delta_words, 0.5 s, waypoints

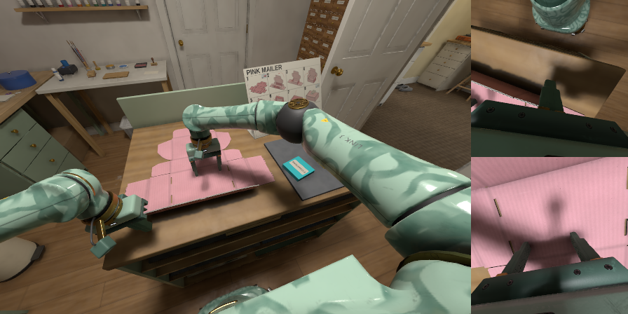R -105 475 377, 5 99 -16, -95 0 -30, 80. L -247 451 157, 24 97 7, -93 25 -28, 0. Base. Head -18 47. Camera 1351, 0 73 68, 100 0 0

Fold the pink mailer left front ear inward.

R right 2 down 12 near 2 tipnear 1 open 1 L left 5 up 14 away 73 tipaway 1 ccw 1 tipright 4 B500500500
